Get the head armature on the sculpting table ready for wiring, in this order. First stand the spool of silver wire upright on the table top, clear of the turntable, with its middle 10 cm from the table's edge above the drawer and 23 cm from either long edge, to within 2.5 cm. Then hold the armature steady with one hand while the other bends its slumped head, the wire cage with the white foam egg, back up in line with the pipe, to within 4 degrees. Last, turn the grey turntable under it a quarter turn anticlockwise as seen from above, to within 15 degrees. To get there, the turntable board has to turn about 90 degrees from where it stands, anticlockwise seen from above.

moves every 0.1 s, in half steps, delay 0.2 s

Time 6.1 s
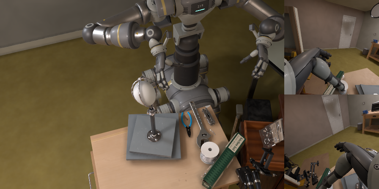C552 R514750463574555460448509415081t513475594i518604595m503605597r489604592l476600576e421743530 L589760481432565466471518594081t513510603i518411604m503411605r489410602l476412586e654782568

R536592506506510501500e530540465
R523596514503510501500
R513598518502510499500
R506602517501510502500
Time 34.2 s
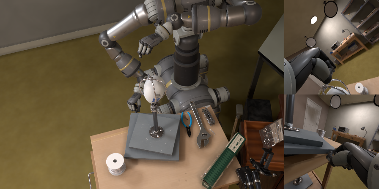C552 R459873508507578438431458440000t529554586i517536553m505534554r492531549l481531546e427791574 L477743491459584463570554546000t518463568i515460604m505463563r492466556l481467550e591718519

hold
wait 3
L503500501
L505498504
hold
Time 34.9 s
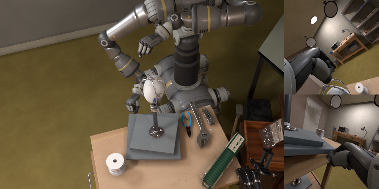C552 R457873506506578438432458440000t529554586i517536553m505534554r492531549l481531546e426790573 L477744491459584463570554546000t518463568i515460604m505463563r492466556l481467550e591718519

L502498503
hold
hold
R500490514
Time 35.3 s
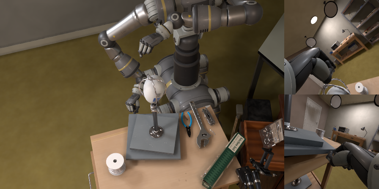C552 R457873506506578438432458440000t529554586i517536553m505534554r492531549l481531546e426790573 L478743492459584463570554546000t518463568i515460604m505463563r492466556l481467550e591718519

R501476528
R502454537e475460497
R502432541
R503420538
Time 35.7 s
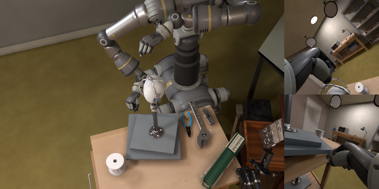C552 R457870509506578438432458440000t529554586i517536553m505534554r492531549l481531546e425788574 L478743492459584463570554546000t518463568i515460604m505463563r492466556l481467550e592718519

R502418529
R502434518
R502456511
R500478504
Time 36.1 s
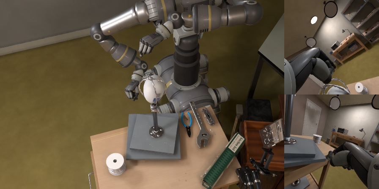C552 R458854518506579438432458440000t529554586i517536553m505534554r492531549l481531546e418774571 L478743492459584463570554546000t518463568i515460604m505463563r492466556l481467550e591718519

hold
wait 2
Rt500499501i500498503m500500501
Rt499488511i500493519m500498511r500499504l501500501
Rt496471518i501509543m500508534r499499525l501497512
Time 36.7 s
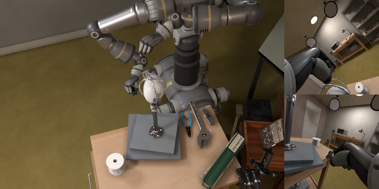C552 R458848519506578438432458440000t529554586i517536553m505534554r492531549l481531546e416770569 L478743492459584463570554546000t518463568i515460604m505463563r492466556l481467550e591718519

Rt489449517i502541549m499535547r498517547l500505534
Rt488453509i503554534m499555539r498548548l496534544
Rt488465501i500547509m499548519r498554529l494558528
Rt492481497l496548508
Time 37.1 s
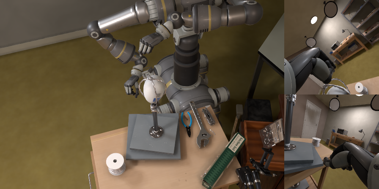C552 R458848519506578438432458440021t523518606i518554604m505550596r491535585l481529569e416770569 L478743492459584463570554546000t518463568i515460604m505463563r492466556l481467550e591718519

Rt495490497i499510497m500510499r500516499l497525496
Rr500509499l499509496
Rr500507499 Lt500500501i500498501
Ri500502499r500506499l500504498 Lt499500510i499488503m500500506r500501502
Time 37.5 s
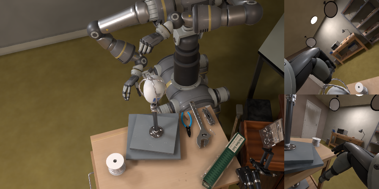C552 R458848519506578438432458440081t514492604i518588605m503588606r489582603l477582589e416770569 L478743492459584463570554546000t518463568i515460604m505463563r492466556l481467550e591718519

Lt497512529i500476504m499495522r500502515l501502509
Lt496535535i501461500m498473538r498484538l500495529
Lt496545525i503462498m498455535r497456544l496470540
Lt498534510i504474496m499458520r497444530l494446527
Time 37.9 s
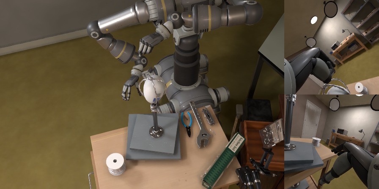C552 R458848519506578438432458440081t513490603i518586605m504589605r489590602l477588586e416770569 L478743492459584463570554546000t517464579i514451607m505464570r492468560l482468552e591718519

Lt499518499i503486496m500474505r500457509l497453509
Lt499507498m500486500r501483499
Lm500492500r501493498l500491496
Ll499494497
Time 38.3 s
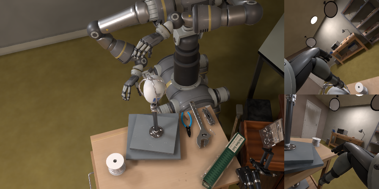C552 R458848519506578438432458440081t513490603i518586605m504589605r489590602l477588586e416770569 L478743492459584463570554546076t513506604i517416606m503419605r489417604l477423591e591718519

Lt500501500
hold
hold
hold
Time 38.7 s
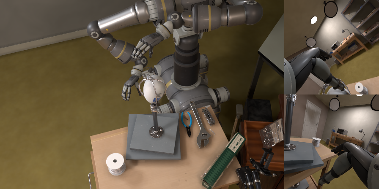C552 R458848519506578438432458440081t513490603i518586605m504589605r489590602l477588586e416770569 L478743492459584463570554546081t512510603i518415605m503411605r490410602l476413586e591718519

hold
hold
hold
hold
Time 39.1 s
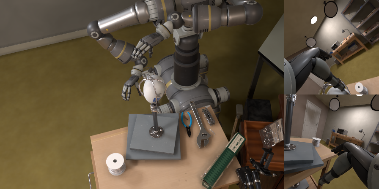C552 R458848519506578438432458440081t513490603i518586605m504589605r489590602l477588586e416770569 L478743492459584463570554546081t513510603i518415605m503411605r490410602l476412586e591718519

hold
hold
hold
hold
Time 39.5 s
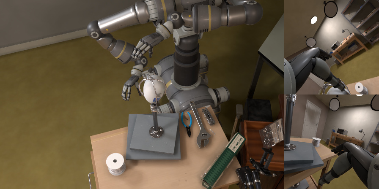C552 R458848519506578438432458440081t513490603i518586605m504589605r489590602l477588586e416770569 L478743492459584463570554546081t513510603i518415605m503411605r490410602l476412586e591718519

done
